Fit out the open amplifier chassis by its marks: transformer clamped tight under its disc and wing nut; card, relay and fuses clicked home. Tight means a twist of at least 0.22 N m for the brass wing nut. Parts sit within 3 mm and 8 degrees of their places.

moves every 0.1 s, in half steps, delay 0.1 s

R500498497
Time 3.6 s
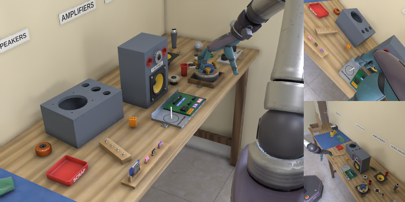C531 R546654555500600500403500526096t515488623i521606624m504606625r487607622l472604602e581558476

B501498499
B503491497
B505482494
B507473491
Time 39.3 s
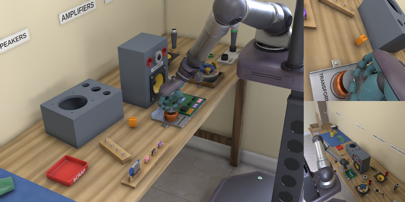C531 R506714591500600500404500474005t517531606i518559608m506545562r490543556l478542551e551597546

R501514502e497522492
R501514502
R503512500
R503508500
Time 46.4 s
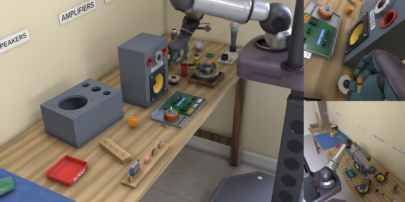C531 R522699662499600500424500435001t518534606i518556608m506544563r490542556l478541551e521606610

R543492374499550498500e527450383
R505496364499550498500e545444356
R475500364499550498500e565438339
R454502366499550498500e588436330
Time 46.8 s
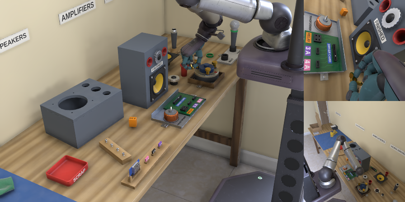C531 R531697643500600500409500459002t518534606i518556608m506545563r490542556l478542551e525597592

R444502368500550500500e611436334
R439502372500550500500e629438346
R438502370500550500500e641440367
R438502370500550500500e643446390
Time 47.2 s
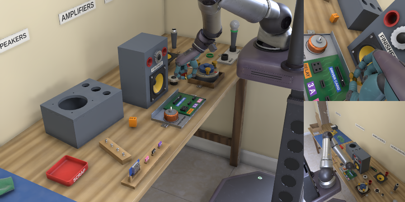C531 R521698618500600500400500490002t518534606i518556608m506545563r490542556l478542551e547585560

R439510372500550500500e628464410
R440526376501548502500
R453544399501540502500
R470558430
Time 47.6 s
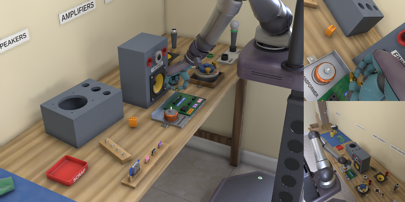C531 R512700600500600500401500515002t518534606i518556608m506545563r490542556l478542551e562580549

R486552466500512500500
R496534488
R499514498
hold
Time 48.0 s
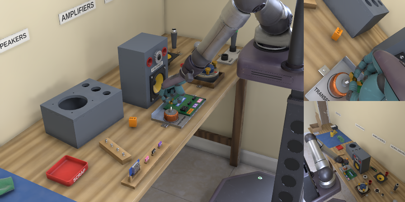C531 R507708591500600500403500526002t518534606i518556608m506545563r490542556l478542551e565588541

hold
hold
R501502502
R500506503
R498510504
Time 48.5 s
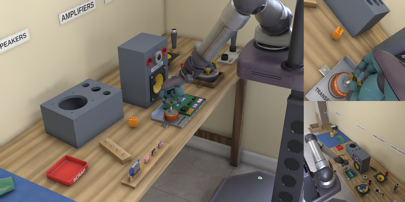C531 R507709591500600500403500526002t518534606i518556608m506545563r490542556l478542551e565588541

R498512504
R500512503
R501514502
R501514502
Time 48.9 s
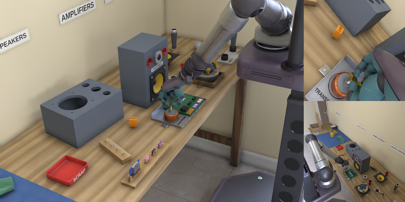C531 R507711591500600500403500526002t518534606i518556608m506545563r490542556l478542551e563590541

R501514502
R501514502t499507497
R501514502
R501512502
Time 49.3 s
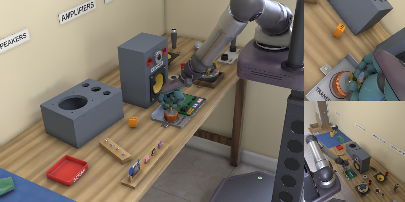C531 R507713591500600500403500526002t518534606i518556608m506545563r490542556l478542551e562593540

hold
hold
hold
R503502500500530500500e519500489
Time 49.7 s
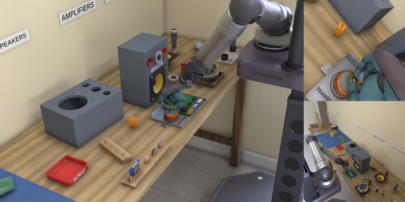C531 R507714591500600500403500526002t518533607i519556607m506545563r490542556l478542551e562595539

R503502500500564500500
R504502502500600500500
R506502501500622500500
R507502500499630498500
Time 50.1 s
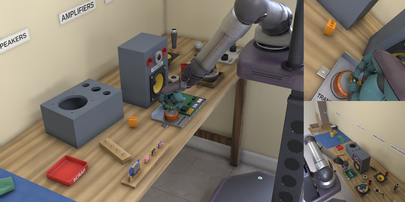C531 R507714591499600500414499551002t516533607i519556607m506545563r490542556l478542551e566594537

R507500495499626498500t502506497i501495497e499514496
R504500495499590498500t502502499i500499499
R502498496499550498500t501498500i500502500
Rt501496501i500503500
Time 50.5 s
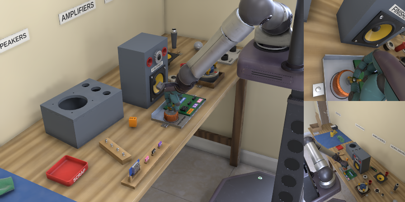C531 R508715591499600500466500594001t514534607i519555607m506545563r490542556l478542551e568595536

Rt501494501i499505500
R501490502t502492500i499510500m500499505r500500503l500498504
R501480502500496500500t502497499i499508500m500498507r500499504l500499503
R501470502500484500500i499505501m500498508r500500505l501498506
